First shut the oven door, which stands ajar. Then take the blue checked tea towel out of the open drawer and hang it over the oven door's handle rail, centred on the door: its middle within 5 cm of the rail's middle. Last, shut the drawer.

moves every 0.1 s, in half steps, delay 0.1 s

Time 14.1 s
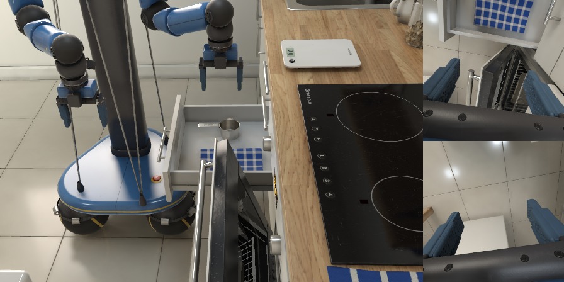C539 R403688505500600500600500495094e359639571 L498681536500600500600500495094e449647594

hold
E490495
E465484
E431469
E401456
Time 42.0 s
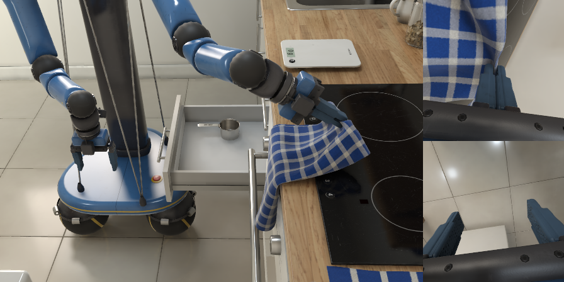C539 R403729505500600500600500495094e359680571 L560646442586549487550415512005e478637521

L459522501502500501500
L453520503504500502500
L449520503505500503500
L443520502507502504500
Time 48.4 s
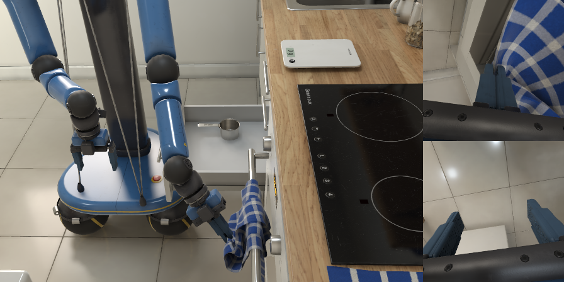C539 R403729505500600500600500495094e359680571 L500743445555574462583448519004e455667540

hold
hold
hold
L489494503
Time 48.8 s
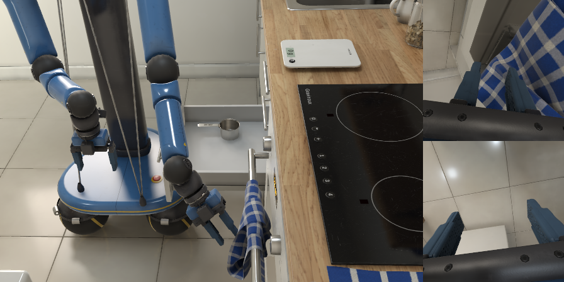C539 R403729505500600500600500495094e359680571 L500743445555574462583448519037e455667540

L463482515
L443476527502500501500
L442476538506500501500
L451478551510500503500
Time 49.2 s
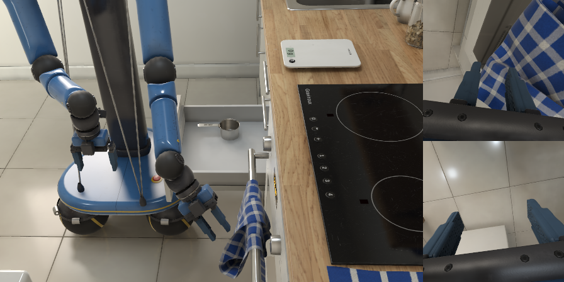C539 R403729505500600500600500495094e359680571 L491739449555575463584448519037e450674549

L463484573517502506500
L471490588523502507500
L476490595527502509500
L478490601529502508500
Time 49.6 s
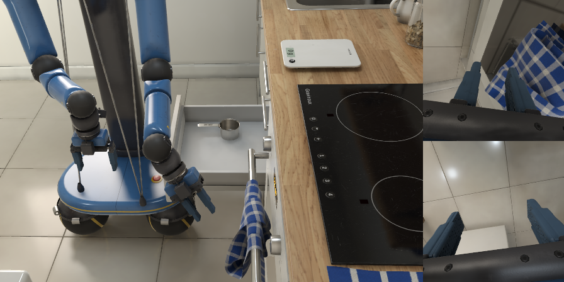C539 R403729505500600500600500495094e359680571 L483736466551582473586450510037e448681563

L479490602529500508500
L479492602529500510500
L479490602529502510500
L482492583523502507500
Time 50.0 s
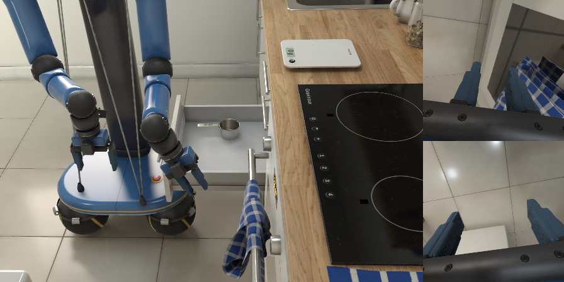C539 R403729505500600500600500495094e359680571 L478733488544589491590456499037e447685575

L492496543513500502500
hold
hold
hold
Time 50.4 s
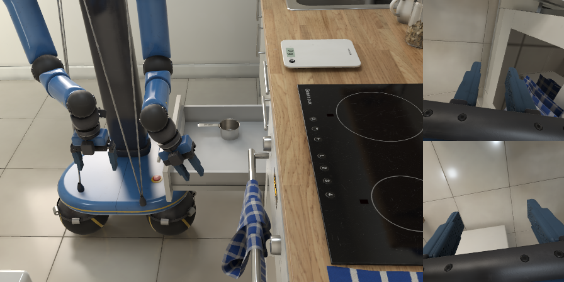C539 R403729505500600500600500495094e359680571 L476732497542591498590458495037e447686578

hold
hold
hold
hold
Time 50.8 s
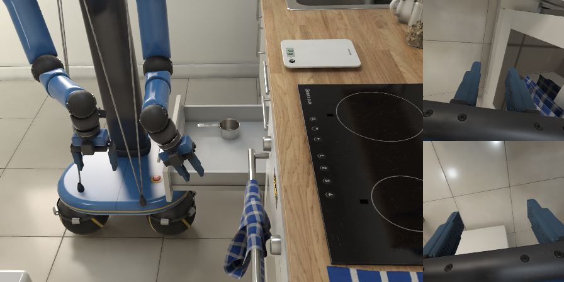C539 R403729505500600500600500495094e359680571 L477732497542591498590458495037e447686577

hold
hold
L466508532501500512463
L430514566502500523500
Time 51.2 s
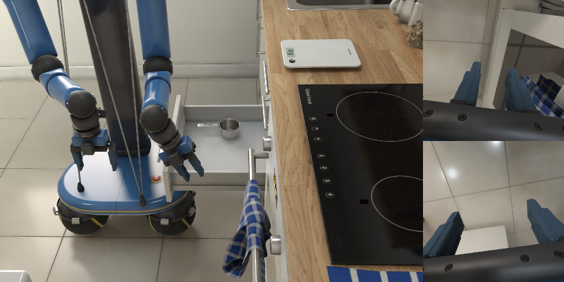C539 R403729505500600500600500495094e359680571 L476732497541591498591459495037e447686580

L420516578502500526500
L420516578502500526500
L420516578502500528500
L420516578502498528500
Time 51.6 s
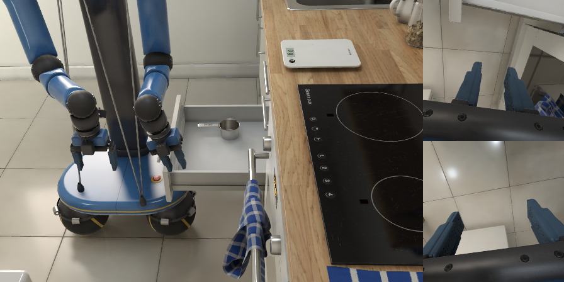C539 R403729505500600500600500495094e359680571 L458736514523597499597477494021e446688596

L420516578502500528500
L425518576502500526500
L442536565502500519500
L460558551500500513500
